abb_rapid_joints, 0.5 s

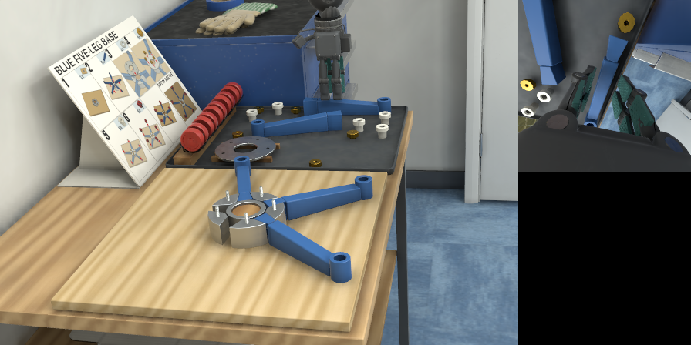R joints 134 79 29 98 -84 -72 -162, 629 -656 70, -1 0 -100, -8 -100 0, 40. Torso joints 623. Base. Camera 481 1058 657, 18 -89 -42, -98 -15 -10
MoveAbsJ [134.2,78.7,28.8,97.8,-84.1,-72.0,-161.5], vmax, fine, tool0;
g_MoveTo 39.7;
Set_torso [622.6];
Set_base [0.0,0.0,0.0];

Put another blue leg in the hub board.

MoveAbsJ [131.0,77.5,27.6,97.0,-83.8,-67.5,-161.6], vmax, fine, tool0;
